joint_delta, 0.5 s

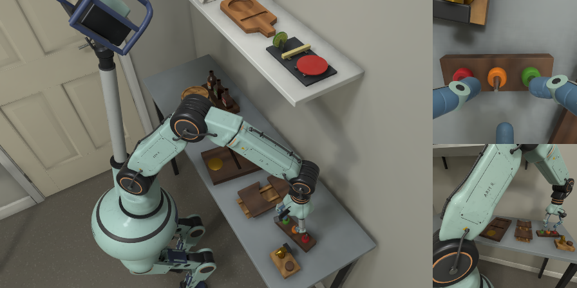R joints 35 23 90 8 59 -120, 420 -292 92, 0 1 -100, 15 99 1, 51, tips 0 -34 147, 29 17 146, -29 17 146. Torso joints 197. Base. Camera 83 -769 1176, 13 62 -77, 95 -29 -7

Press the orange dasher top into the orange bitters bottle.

R505515492499490491499t500501500i499500500m500500500 B500500500
